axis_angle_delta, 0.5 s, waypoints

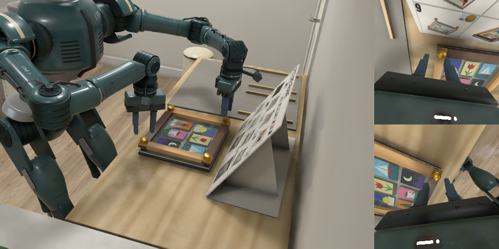R 376 -26 883, -1 0 -100, -64 -77 1, 38. L 514 247 881, 1 0 -100, 15 -99 0, 38. Base. Camera 994 -841 1504, -43 75 -51, 84 53 7

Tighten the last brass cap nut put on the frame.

right position: 0.4 -0.6 0.0; rotation: 0.01 0.00 1.00 62.3
left position: 0.6 -0.6 0.0; rotation: -0.01 0.00 1.00 63.2
base: 0.0 0.0 0.0
